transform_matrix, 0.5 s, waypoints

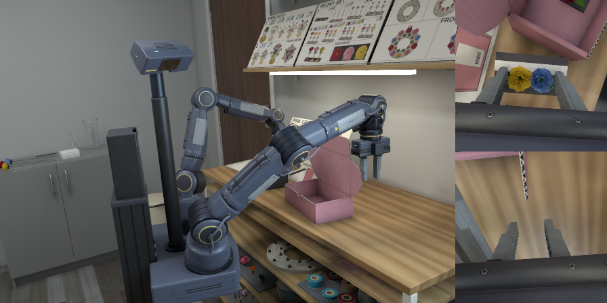R 595 -225 181, 0 0 -100, 100 6 0, 35. L 494 181 118, 18 -37 -91, -90 -43 0, 61. Base. Camera -84 -1265 579, 20 95 -24, 97 -23 -8
right matrix: -0.058 0.998 -0.003 0.595 0.998 0.058 0.000 -0.225 0.000 -0.003 -1.000 0.181; gripper: 0.035
left matrix: 0.394 -0.901 0.180 0.494 -0.824 -0.433 -0.366 0.181 0.407 -0.004 -0.913 0.118; gripper: 0.061
base: 0.000 0.000 0.000

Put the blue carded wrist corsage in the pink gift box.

right matrix: -0.058 0.998 -0.003 0.595 0.998 0.058 0.000 -0.226 0.000 -0.003 -1.000 0.181
left matrix: 0.064 -0.997 0.031 0.503 -0.911 -0.071 -0.407 0.064 0.408 -0.002 -0.913 0.096; gripper: 0.058
base: 0.000 0.001 0.000
